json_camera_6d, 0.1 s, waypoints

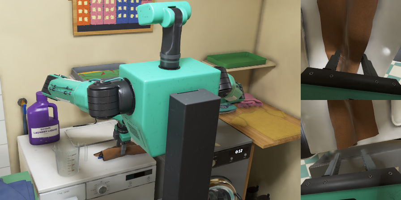R -8 208 1937, -35 85 40, -46 -52 71, 53. L -155 251 1868, -14 83 54, 44 54 -72, 53. Base. Camera 991, 5 -93 -38
{"right": {"position": [-0.008, 0.208, 1.937], "rotation": [-0.816, -0.064, -0.575, -0.463, -0.524, 0.715], "gripper": 0.053}, "left": {"position": [-0.155, 0.251, 1.868], "rotation": [0.888, -0.134, 0.440, 0.437, 0.544, -0.717], "gripper": 0.053}, "base": [0.000, 0.000, 0.000]}

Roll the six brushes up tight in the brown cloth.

{"right": {"position": [-0.032, 0.202, 1.940], "rotation": [-0.839, -0.020, -0.544, -0.468, -0.482, 0.740], "gripper": 0.043}, "left": {"position": [-0.168, 0.231, 1.865], "rotation": [0.882, -0.138, 0.450, 0.457, 0.481, -0.748], "gripper": 0.051}, "base": [0.000, 0.000, 0.000]}
